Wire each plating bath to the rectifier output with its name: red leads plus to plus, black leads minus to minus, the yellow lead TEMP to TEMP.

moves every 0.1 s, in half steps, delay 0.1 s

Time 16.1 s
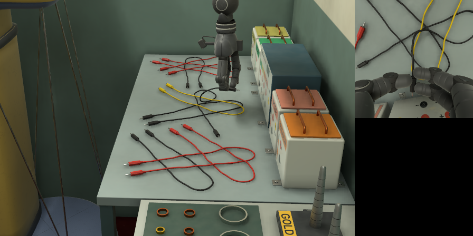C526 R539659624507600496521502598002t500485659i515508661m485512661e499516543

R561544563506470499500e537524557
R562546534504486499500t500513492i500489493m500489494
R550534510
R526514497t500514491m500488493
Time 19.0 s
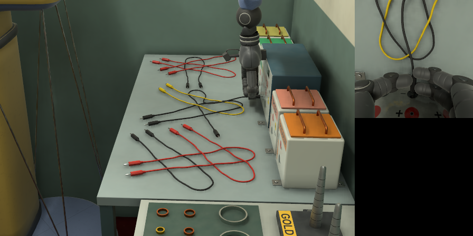C526 R560671633509600500505500600001t500486659i515507661m485512661e507523556

R513496501
R515494500
R515492500e504496509
R515492500
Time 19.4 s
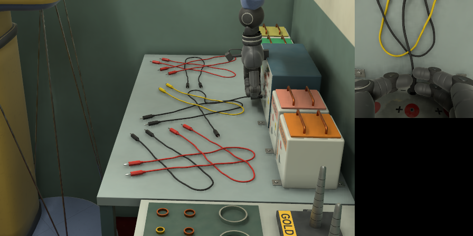C526 R561671633509600500505500600001t500486660i515507661m485512661e507523557

R515492502
R515490500500500498500
hold
hold
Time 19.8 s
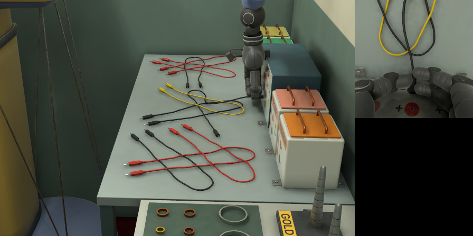C526 R561671633509600500505500600001t500486660i515507662m485512661e507523558

R509492502
R502492501t500516489i500489491m500486492
Rt500502495i500503496m500499496
R502490501t500493499i500512498m500507499
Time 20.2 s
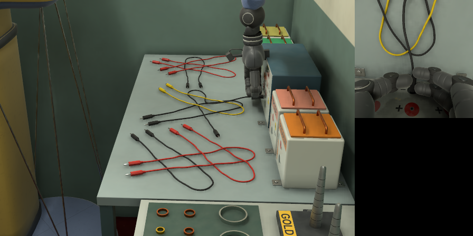C526 R561671633509600499505500600002t500486659i515508661m485512661e507523557

Rt500492499i500514499m500509499
R497488503t500491501i500512500
R484472502t500496501i500505501m500507501
R468452502t500499500
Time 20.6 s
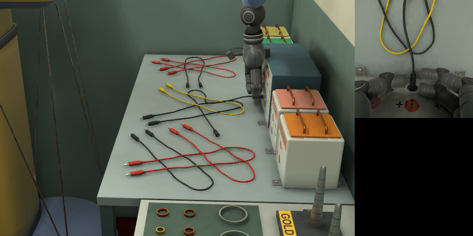C526 R561668633509600499505500600021t500478659i515521660m485521660e507521556

R440440501500502500500t500501500m500500501e484466471
R416438495498506500500i500499500m500498500
R413450464498524500500
R425466430500544502500
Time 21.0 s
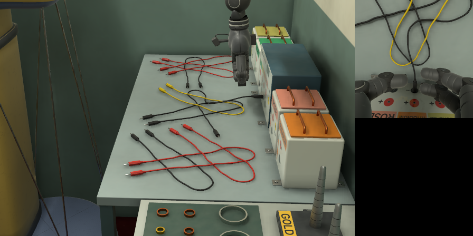C526 R548657632510599499509500600020t500478658i515521660m485521661e504515550

R442484410501560504500
R454494402500568502500
R463500402500570502500e446500433
R467500403500570502500
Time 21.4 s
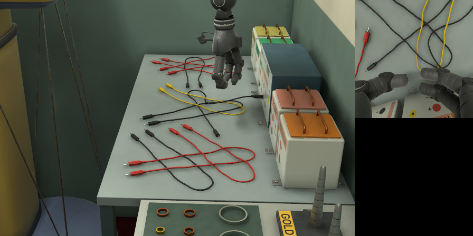C526 R535654609507600496557499582020t500478659i515520660m485520660e489514529

R472504404500570502500
R473512404500570502500
R479526400498564500500e445520448
R486538404498554500500e452520457
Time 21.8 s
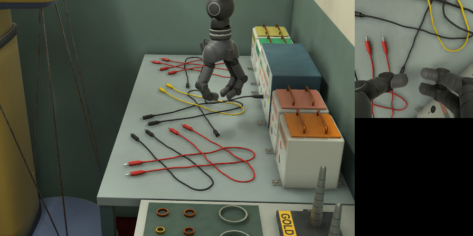C526 R530658587503600494590500544020t500478659i515520660m485520660e475517516

R492540421500534500500e458524465
R495534441500516500500e469520475
R495518470
R498502492
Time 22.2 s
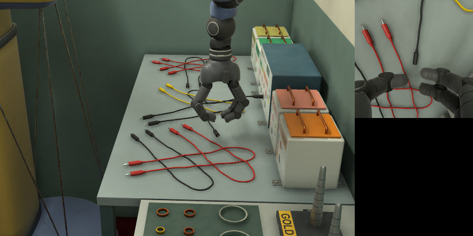C526 R529665574502600494596500528020t500478659i515520660m485520660e469520511

hold
hold
R495508520
R490522535500504500500
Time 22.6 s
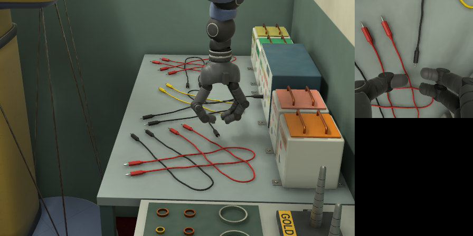C526 R529666575502600493596500528020t500478659i515520660m485520660e470521511

R489534546500506500500
R490538544500504500500
R491538531500504498500
R494536516e515524517
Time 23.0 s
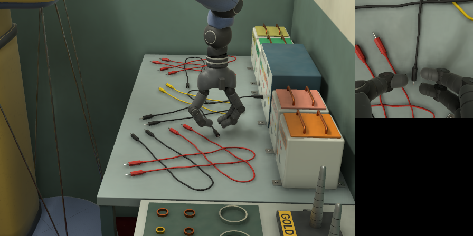C526 R527675583502600493597500525020t500478659i515520660m485520660e475527516

R495530505
R499520502500500500500
R499508502
R497502503
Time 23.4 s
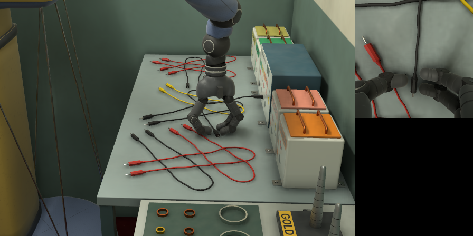C526 R527679584502600493597500524019t500479658i515519659m485520660e476530517

Rt500503500i500497501m500495499
Rt500504501m500495500
Rm500495500
Rt500503500i500497501m500495500
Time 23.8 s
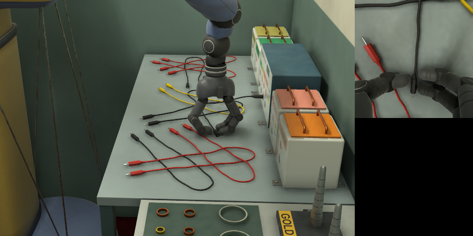C526 R527679584502600493597500524013t500481658i515517659m485517660e476530517

Rt500503500i500497501m500495500
Rt500503500i500497501m500495500
Rt500500501i500497501m500498500
Rt500498501i500497502m500501500
